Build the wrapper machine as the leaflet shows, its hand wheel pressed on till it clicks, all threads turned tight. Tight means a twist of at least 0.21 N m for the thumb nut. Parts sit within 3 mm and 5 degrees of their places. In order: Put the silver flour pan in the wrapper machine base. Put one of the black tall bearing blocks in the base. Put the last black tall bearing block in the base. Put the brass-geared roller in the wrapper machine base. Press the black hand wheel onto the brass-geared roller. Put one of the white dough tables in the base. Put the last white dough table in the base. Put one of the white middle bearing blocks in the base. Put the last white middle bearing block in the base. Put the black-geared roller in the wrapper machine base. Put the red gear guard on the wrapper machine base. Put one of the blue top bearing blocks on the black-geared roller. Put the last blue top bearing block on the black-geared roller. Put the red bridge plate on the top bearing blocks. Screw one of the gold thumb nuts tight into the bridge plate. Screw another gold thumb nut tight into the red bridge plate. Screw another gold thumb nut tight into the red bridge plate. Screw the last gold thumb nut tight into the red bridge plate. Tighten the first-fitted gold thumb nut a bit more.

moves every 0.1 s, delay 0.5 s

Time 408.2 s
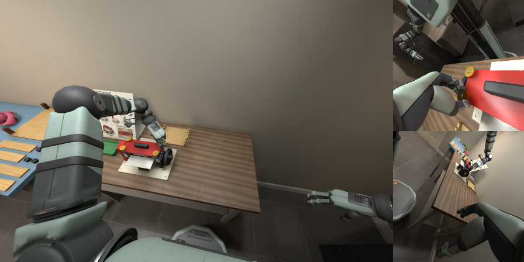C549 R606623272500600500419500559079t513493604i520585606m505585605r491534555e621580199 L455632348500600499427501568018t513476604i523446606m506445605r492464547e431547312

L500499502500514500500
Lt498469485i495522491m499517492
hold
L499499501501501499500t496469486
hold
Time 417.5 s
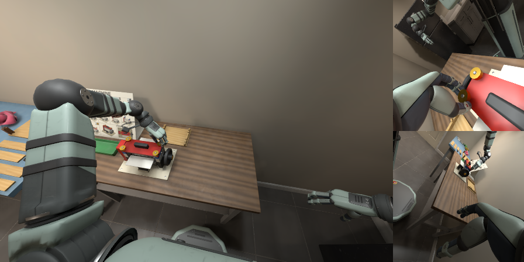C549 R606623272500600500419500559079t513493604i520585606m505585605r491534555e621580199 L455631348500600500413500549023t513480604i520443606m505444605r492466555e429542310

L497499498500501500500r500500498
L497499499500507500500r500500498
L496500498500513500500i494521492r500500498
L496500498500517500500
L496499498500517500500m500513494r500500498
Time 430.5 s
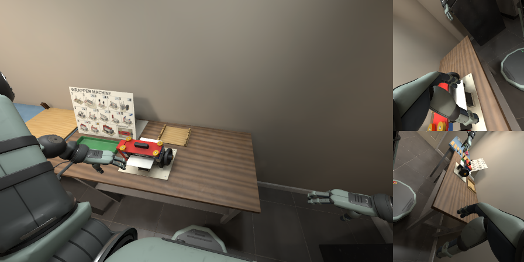C549 R606623272500600500419500559079t513493604i520585606m505585605r491534555e621580200 L415623310499600500403499476070t513502605i520419606m506420606r492466555e420521290

hold
hold
hold
hold
hold
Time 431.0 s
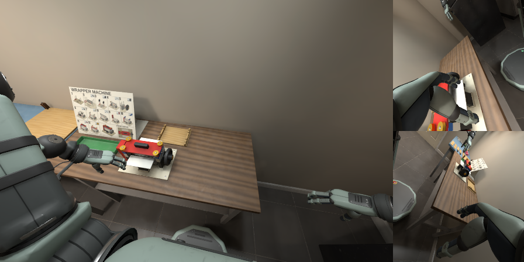C549 R606623272500600500419500559079t513493604i520585606m505585605r491534555e621580200 L415623310499600500403499476070t513502605i520419606m506420606r492466555e420521290

done
